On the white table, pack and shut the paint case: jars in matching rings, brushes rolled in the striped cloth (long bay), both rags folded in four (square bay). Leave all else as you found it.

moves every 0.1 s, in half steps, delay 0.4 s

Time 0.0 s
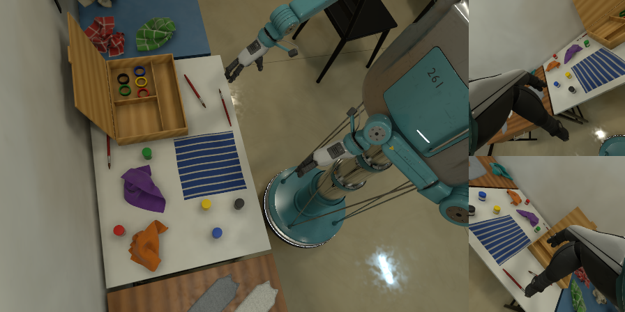C567 R537735424500600500410500456096t515488623i521606624m504606625e617662470 L590729342500600500590500544096t515512623i521394624m504394625e668685305

hold
L505500487500502500500
L511498466500504500500
L518498443500506500500
L525498424500506500500
L529498415500508500500
L527496412500508500500e539480416
L527496412500510500500
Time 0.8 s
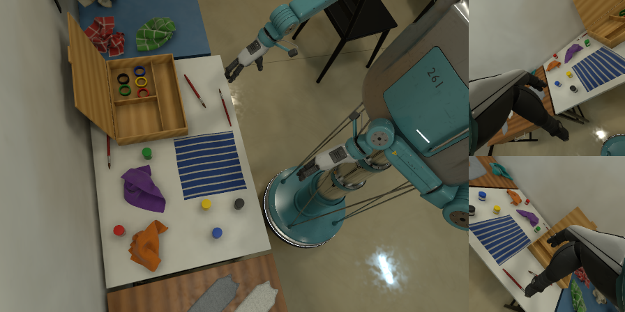C567 R537735424500600500410500456096t515488623i521606624m504606625e617662470 L593729333500600500591500541096t515512623i521394624m504394625e671685299

L527496412500508500500
L529498415500508500500
L529498415500508500500
L527496412500510500500
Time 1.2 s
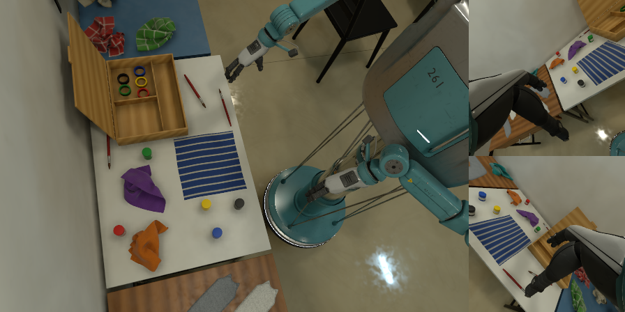C567 R537735424500600500410500456096t515488623i521606624m504606625e617662470 L598728317500600500593500536096t515512623i521394624m504394625e680681282

L527496412500510500500e535444426
L527498412500508500500e533440431
L527496412500508500500e532436439
L529496415500508500500e532434446
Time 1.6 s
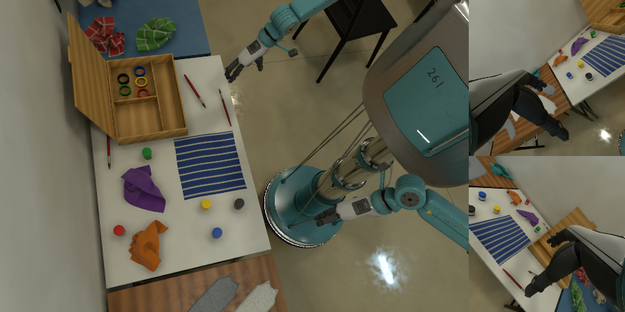C567 R537735424500600500410500456096t515488623i521606624m504606625e616662470 L604727299500600500595500530096t515512623i521394624m504394625e689672267

L529496415500508500500
L525498424500508500500
L519498439
L512498464500502500500
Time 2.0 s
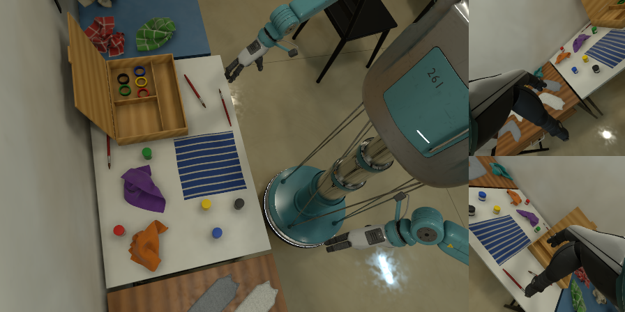C567 R537735424500600500410500456096t515488623i521606624m504606625e616662470 L609726281500600500597500524096t515512623i521394624m504394625e696659253

L506500485
hold
hold
hold
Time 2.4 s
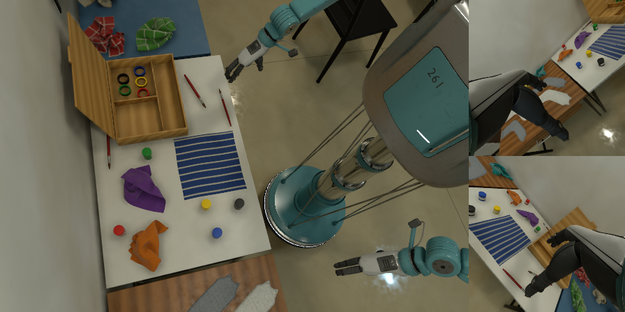C567 R537735424500600500410500456096t515488623i521606624m504606625e616662470 L614726268499600500598501520096t515512623i521394624m504394625e700649247

B503497505
B511490517
B523482532
B533474547
B541468558
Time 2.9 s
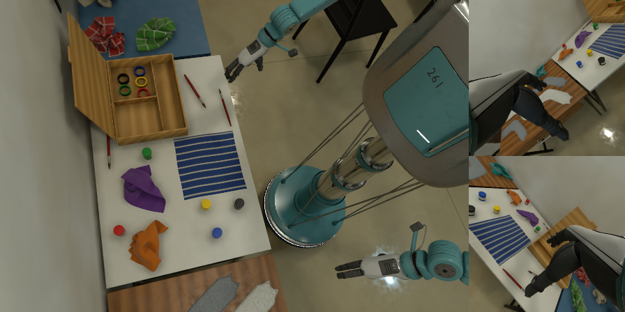C567 R537735424500600500410500455096t515488623i521606624m504606625e615662470 L614726267499600500598500520096t515512623i521394624m504394625e700649247

B545464564
B546464565
B543466561
B538470554
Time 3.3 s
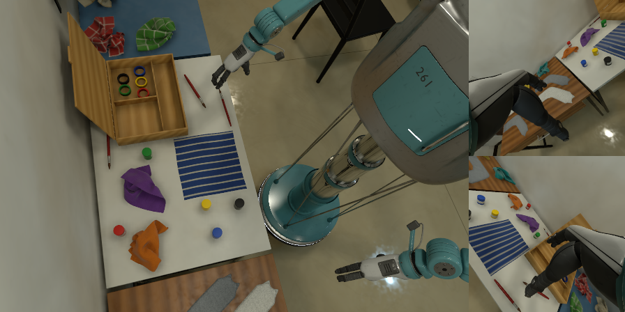C567 R517735413500600500416500446096t515488623i521606624m504606625e585662467 L611726266499600500595501531096t515512623i521394624m504394625e699649257

B530477543
B519485528
B508494512
hold
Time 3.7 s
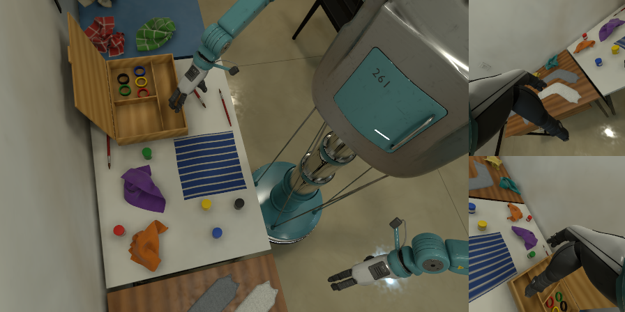C567 R482735387500600500429500429096t515488623i521606624m504606625e543662456 L605726263500600500586500551096t515512623i521394624m504394625e694649271

hold
hold
hold
hold
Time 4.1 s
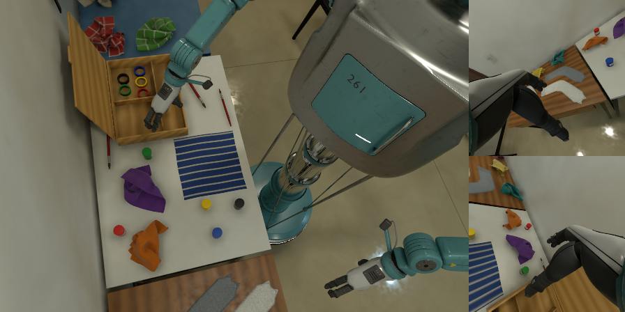C567 R475735378500600500433500426096t515488623i521606624m504606625e532662451 L604726261500600500583500555096t515512623i521394624m504394625e693649274

hold
L502500501
hold
hold
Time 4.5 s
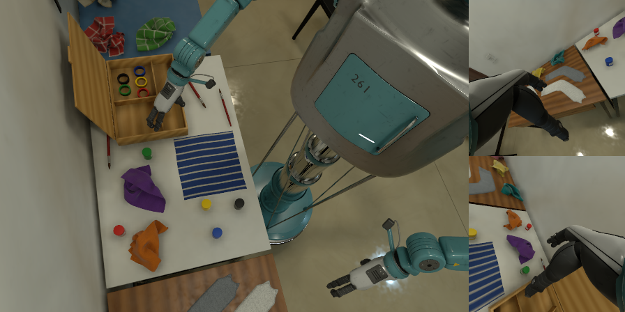C567 R476735379500600500433500426096t515488623i521606624m504606625e533662451 L605726262499600500584500555096t515512623i521394624m504394625e693649274

hold
R500502500 L500502500
R502510501e497510501 L502510501e502516505
R500524500e497522501 L502524501e505534510
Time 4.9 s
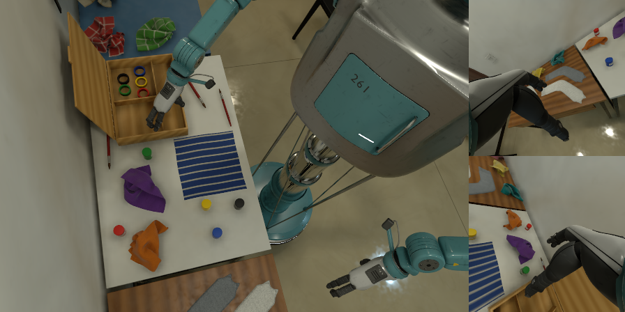C567 R476735379500600500433500426096t515488623i521606624m504606625e532662451 L605726262499600500584500555096t515512623i521394624m504394625e693649274

R500536500e497534501 L500536500e504548512
R498546499e498540499 L498546499e502554511
R500556500e497546497 L498556499e499560515
R500550500e499544497 L500552500e500556511
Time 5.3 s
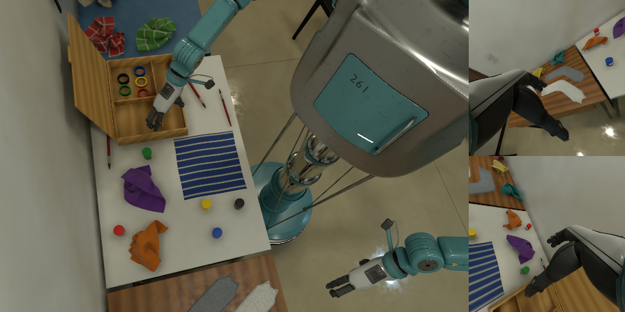C567 R476737379500600500433500426096t515488623i521606624m504606625e532664451 L605729262499600500584500555096t515512623i521394624m504394625e693652276

R500544500e498542499 L502544501e502548507
R500542500e497540501 L500540500e502546505
R500544500e497540501 L500542500e502548507
R500542500e500542500 L500544500e502548507
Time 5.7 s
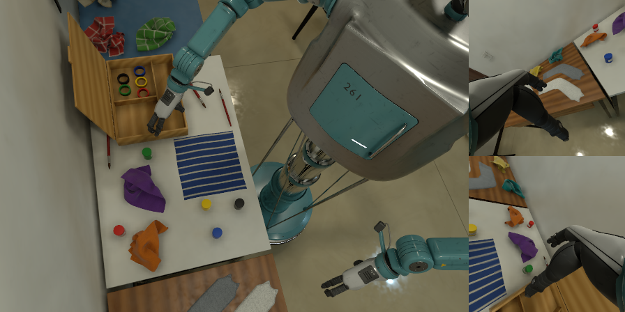C567 R476748379500600500433500426096t515488623i521606624m504606625e532673451 L605739262500600500584500555096t515512623i521394624m504394625e693664278

R500542500e500542500 L500544500e500548506
R502542501e499540502 L500542500e500546504
R500542500e497540501 L500540500e500546504
R500542500e497540501 L500540500e502548505
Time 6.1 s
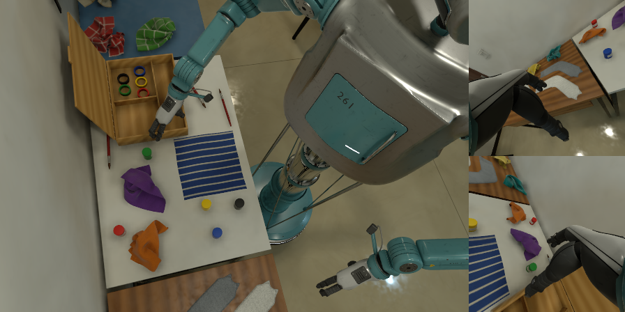C567 R476756379500600500433500426096t515488623i521606624m504606625e531682451 L605747262499600500584500555096t515512623i521394624m504394625e694674279

R500542500e497542501 L500542500e502550507
R500544500e497542501 L500544500e502552507
R500540500e497540501 L500542500e502550507
R500530500e496536505 L500532500e502544505
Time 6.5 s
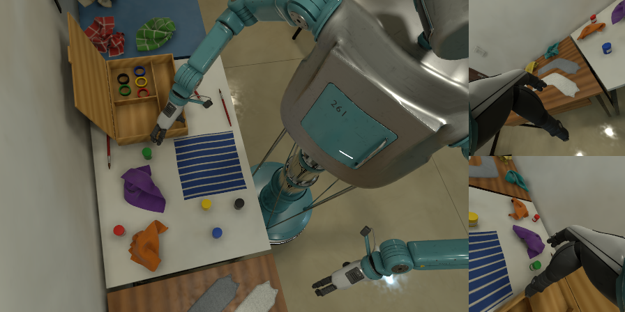C567 R476766379500600500433500426096t515488623i521606624m504606625e531691451 L605757262499600500584500555096t515512623i521394624m504394625e694684281

R500516500e496522505 L500516500e502530505
R500506500 Le502514505
hold
hold
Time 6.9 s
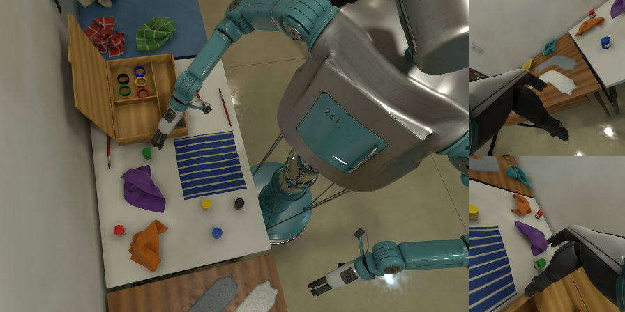C567 R476774379500600500433500426096t515488623i521606624m504606625e531699451 L605765262499600500584500555096t515512623i521394624m504394625e694694282

hold
hold
hold
R500500500
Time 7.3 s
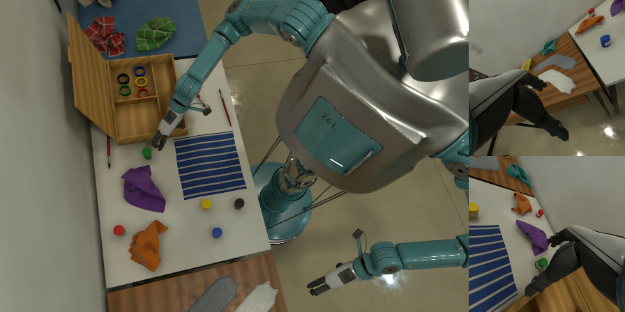C567 R476775379500600500433500426096t515488623i521606624m504606625e530700452 L605766262499600500584500555096t515512623i521394624m504394625e695696283

Re499504502 Le501504498
Re498508506 Le502508494
Re496512509 L500498500e505510491
R500498500e496514511 L500498500e506512490
Re496516511 Le507514488
Re495518513 Le506516485
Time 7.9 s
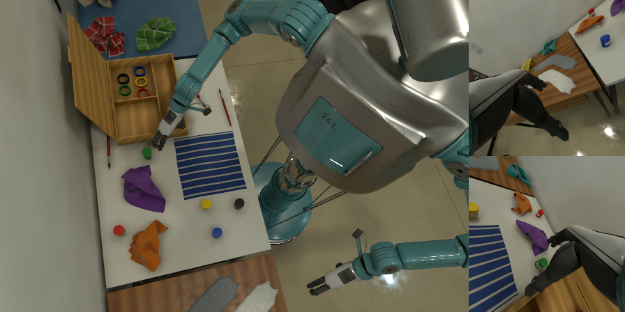C567 R476775379500600500433500426096t515488623i521606624m504606625e530701452 L605766262499600500584500555096t515512623i521394624m504394625e695697282

Re493520512 Le506518483
Re493520512 Le506518483
Re493520512 Le506518483
Re493520512 Le505516482
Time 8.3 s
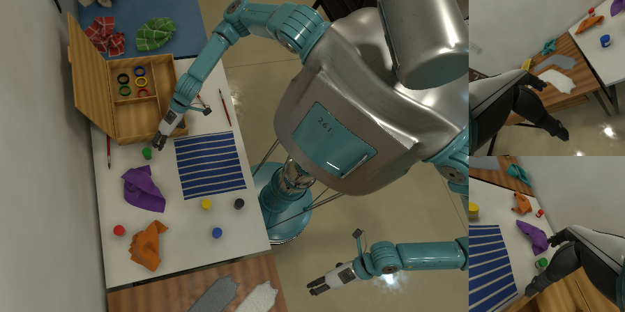C567 R476775379500600500433500426096t515488623i521606624m504606625e529704455 L605766262499600500584500555096t515512623i521394624m504394625e696700280

Re492520510 Le505516482
Re494520510 Le503514482
Re495520509 Le502514484
Re495518507 Le501512485
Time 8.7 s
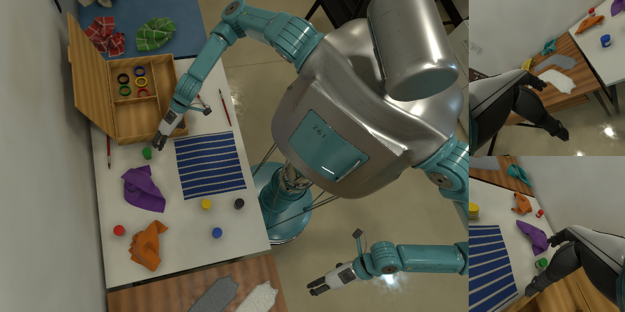C567 R476775379500600500433500426096t515488623i521606624m504606625e528708457 L605766262499600500584500555096t515512623i521394624m504394625e697703276

R500502500e496516505 L500502500e501508487
Re497514503 Le500506489
Re499510504 L500502500e501506492
Le500504496
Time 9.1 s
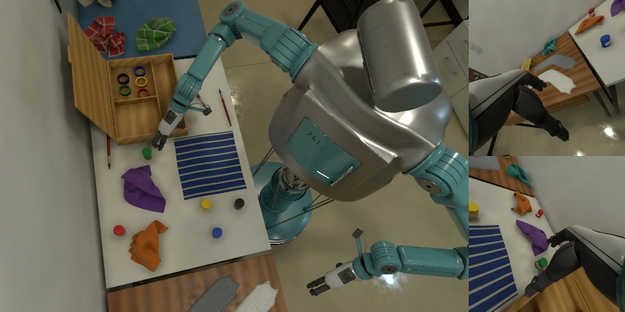C567 R476774379500600500433500426096t515488623i521606624m504606625e527713459 L605766262499600500584500555096t515512623i521394624m504394625e698706273

R500502500
hold
hold
hold
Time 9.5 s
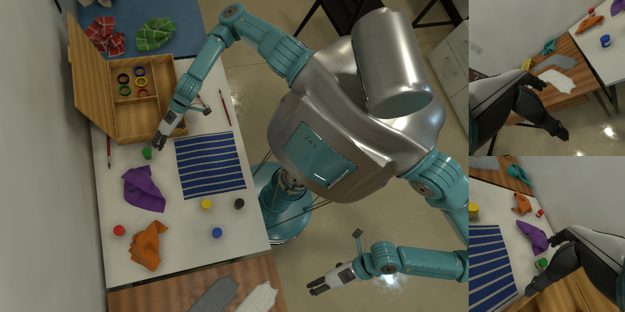C567 R476775379500600500433500426096t515488623i521606624m504606625e526715460 L605766262499600500584500555096t515512623i521394624m504394625e698707271

R490498498500508500500t500505501i500495501m500495500
R477496498500516500500t500510501i500490501m500489500
R465494495500524500500t500511501i500488501m500488500
R460492493500528500500t500512500i500488500m500488500
R456490492500532500500t500512500i500489500m500488500
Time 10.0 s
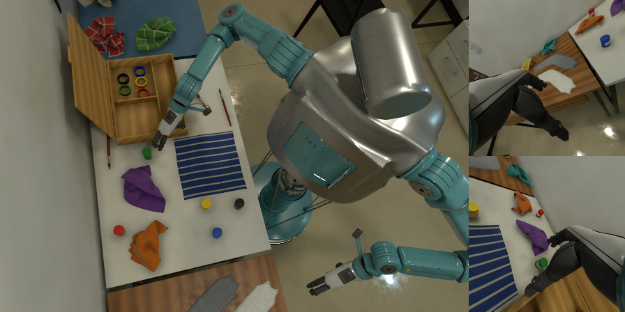C567 R474774378500600500430500428096t515490624i521603625m504604625e526715459 L605766262499600500584500555096t515512623i521394624m504394625e698707271

R456492492500532500500t500508501i500496500m500497500
R456492492500532500500t500502500m500499500
R457492494500530500500t500502500i500499500m500499500
R457490494500530500500t500513499i500491500m500494500
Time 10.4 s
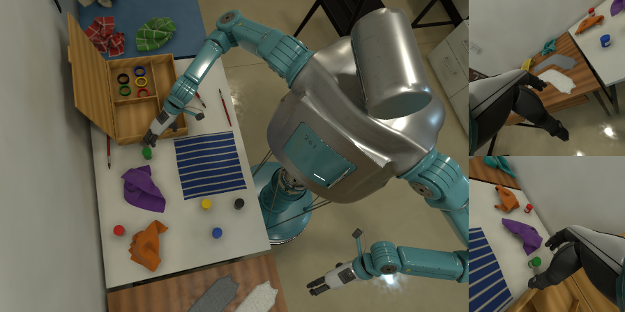C567 R466773377500600500417500444068t515505624i521588626m504589625e523720455 L605766262499600500584500555096t515512623i521394624m504394625e698707271

R457490494499530502500t500500499i500499500m500498500
R464492493501526503500t500505500i500497500m500497500
R476496495502518501500t500495500i500503500m500500499
R488498498500510500500m500499500
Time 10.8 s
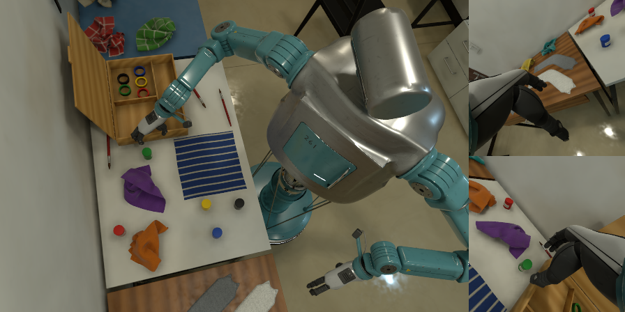C567 R457771376500600500407500464057t515512624i521583626m504586625e519725448 L605766262499600500584500555096t515512623i521394624m504394625e698707271

hold
R500500500t500498500
hold
hold
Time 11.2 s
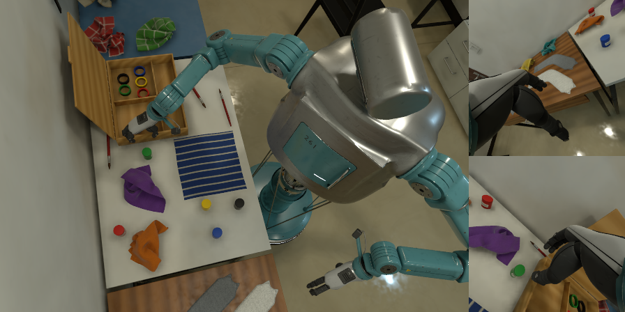C567 R452770375500600500403500475060t515510624i521585626m504585625e516727442 L605766262499600500584500555096t515512623i521394624m504394625e698707271

R500504500 L500504500
R500516500e504524495 L500516500e500518500
R500532500e508548490 L500532500e500536500
R498548499e511564487 L500546500e500548500
R498556499e514566486 L500556500e499552504
R500554500e511562487 L500554500e499550502
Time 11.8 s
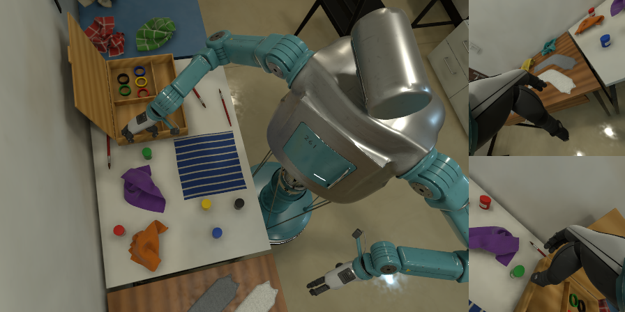C567 R452770375500600500403500475061t515509624i521585626m504585625e517729442 L605767262499600500584500555096t515512623i521394624m504394625e698709271

R502548501e508556490 L500548500e498546499
R500544500e505554491 L500544500e499544497
R500544500e505556491 L500544500e499542497
R500544500e506558490 L500546500e498546499
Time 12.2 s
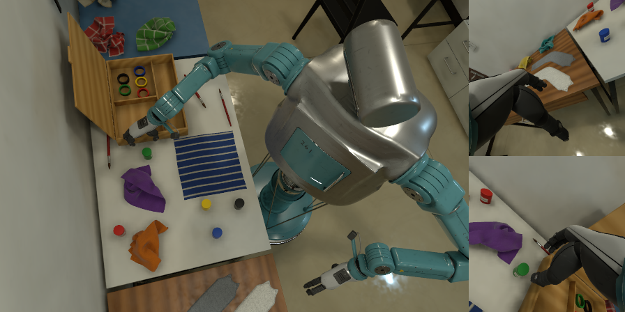C567 R452782375500600500403500475061t515509624i521585626m504585625e519742440 L605778262500600500584500555096t515512623i521394624m504394625e698719272

R500542500e509558488 L499546497501500498500e499552504
R500534500e507554488 L498540499503500499500e498546499
R500518500e504542489 L500524500e500526496
R500506500e504522491
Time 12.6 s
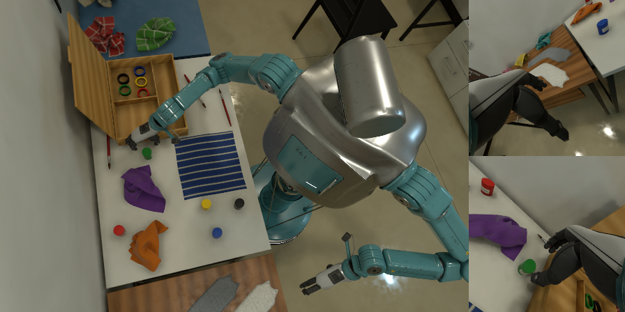C567 R452791375500600500403500475061t515509624i521585626m504585625e521754438 L605787262499600500584500555096t515512623i521394624m504394625e698728271

Re502506494
hold
hold
hold
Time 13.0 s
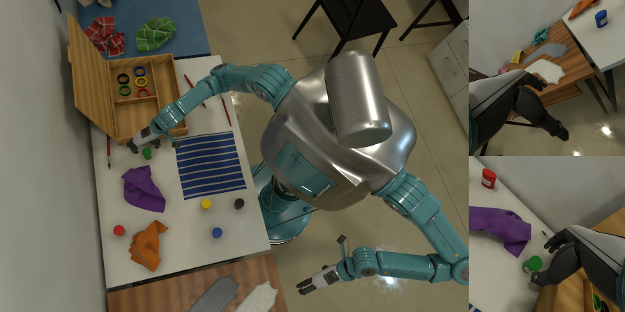C567 R452796375500600500403500475061t515509624i521585626m504585625e522763436 L604793262500600501584499555096t515512623i521394624m504394625e698735271

R500522500
R500542500
R503554499
R500550500
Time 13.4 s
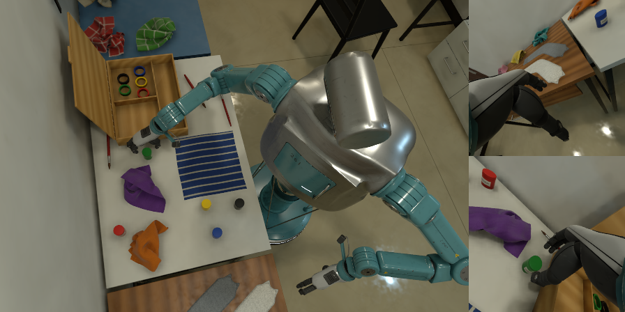C567 R452796375500600500403500475061t515509624i521585626m504585625e522763436 L605793262500600501584499555096t515512623i521394624m504394625e698734271

R502532501
R500512500
hold
hold
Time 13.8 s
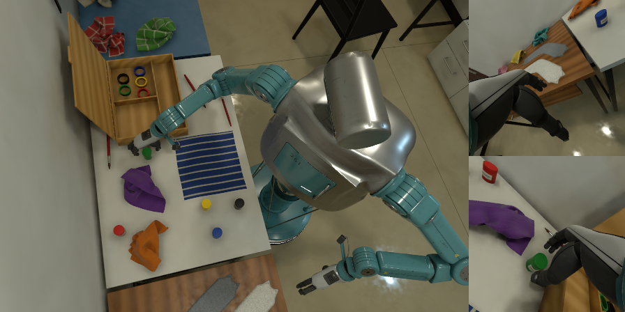C567 R452804375500600500403500475061t515509624i521585626m504585625e525765434 L605793262500600501584499555096t515512623i521394624m504394625e698735271

hold
Rt500505500i500496500m500495500
hold
Rt500505500i500496500m500495500
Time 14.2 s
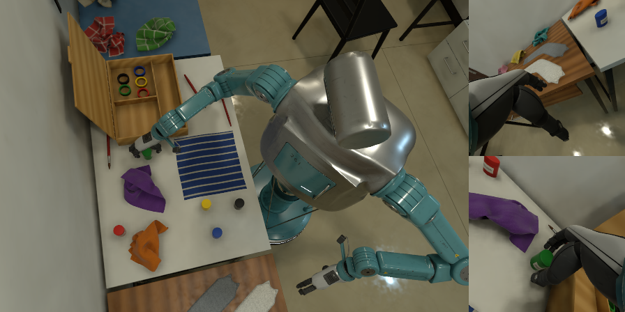C567 R452807375500600500403500475061t515509624i521585626m504585625e526766434 L605793262500600501584499555096t515512623i521394624m504394625e698735271

Rt500504500i500495500m500495500
Rt500504500i500495500m500495500
Rt500504500i500495500m500495500
Rt500504500i500495500m500495500
Rt500504500i500494500m500495500
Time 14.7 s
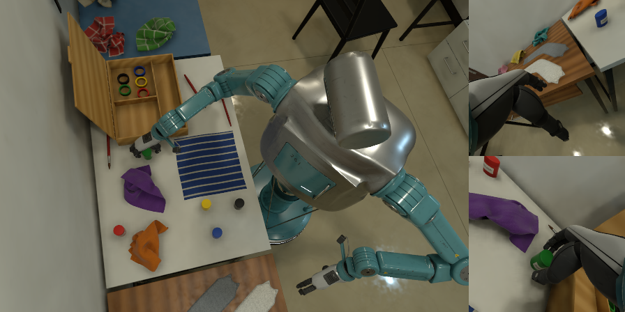C567 R452807375500600500403500475051t515514624i521581626m504579625e526766434 L605793262500600501584499555096t515512623i521394624m504394625e698735271

Rt500504500i500494500m500495500
Rt500504500i500494500m500495500
Rt500504500i500494500m500495500
Rt500504500i500494500m500495500
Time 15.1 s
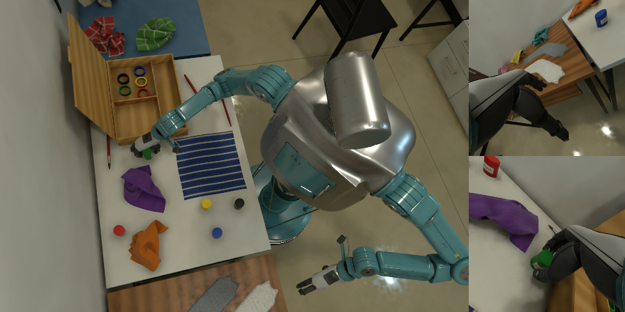C567 R452807375500600500403500475039t515519624i521573626m504572625e526766434 L605793262500600501584499555096t515512623i521394624m504394625e698735271

Rt500499500i500498500m500495500
Rt500503499i500497499m500499499
Rt500509498i500495498m500499499
Rt501515497i500492498m500498499
